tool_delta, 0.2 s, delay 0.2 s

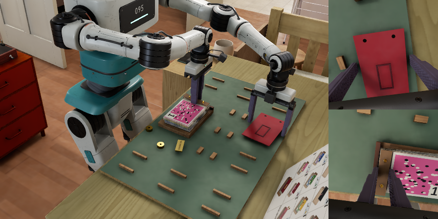R 134 776 1153, 0 100 0, -55 0 -84, 23. L 385 812 1039, 0 100 0, 80 0 -60, 119. Base. Camera 844, 1 58 81, 100 -1 0

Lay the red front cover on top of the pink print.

R500500500500500500515 L500500500500500500479 B500500500
